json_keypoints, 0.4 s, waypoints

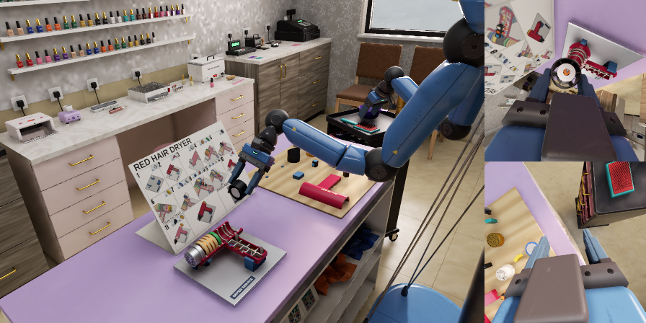R 502 -386 159, 46 -19 -87, -37 -93 0, 68. L 561 461 170, 18 61 -77, -97 -1 -24, 55. Base. Camera -43 1165 730, 57 -68 -46, -78 -63 -4
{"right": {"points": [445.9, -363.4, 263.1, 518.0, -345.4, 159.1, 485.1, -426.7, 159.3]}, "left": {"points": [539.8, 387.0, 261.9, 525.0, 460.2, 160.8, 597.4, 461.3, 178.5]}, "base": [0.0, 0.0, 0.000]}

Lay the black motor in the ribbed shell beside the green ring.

{"right": {"points": [446.0, -363.5, 262.9, 518.0, -345.5, 158.9, 485.1, -426.8, 159.1]}, "left": {"points": [548.5, 481.1, 238.9, 517.9, 565.9, 153.4, 582.5, 565.6, 154.3]}}
